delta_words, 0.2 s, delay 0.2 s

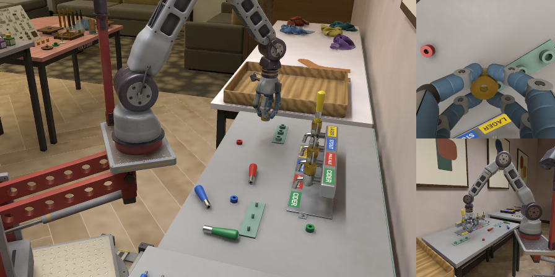R 228 601 1413, 1 100 1, 76 -1 65, 4, tips 20 -11 145, 18 9 145, -18 8 145, -18 -12 145. Base. Camera 700, 1 45 89, 100 -2 0

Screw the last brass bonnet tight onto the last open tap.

R right 34 up 43 near 61 tipnear 1 ccw 37 close 4t498518491i500473484m500475485r500527485 B500500500
